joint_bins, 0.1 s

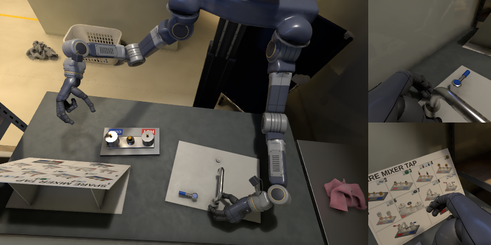R joints 80 48 -42 86 70 -74 25, 511 -464 210, 39 61 -69, 84 -54 -1, 67, tips 15 6 125, 23 88 126, 7 88 125, -10 40 66, -21 39 59. L joints 16 52 -20 37 66 -71 -26, 642 117 37, -26 -57 -78, -91 41 0, 44, tips 15 -17 124, 24 -76 125, 6 -77 125, -10 -40 66, -21 -39 60. Torso joints 629. Base. Camera 805 -75 828, -52 -2 -85, -24 96 12

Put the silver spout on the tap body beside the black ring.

128 128 128 128 128 128 128 180 128 128 128 128 128 128 128 128 128 128 128 128 128 128 128 128 128 128 128 128 128 128 107 129 125 128 128 131 128 128 131 128 128 128 128 128 128 128 128 128 128 128
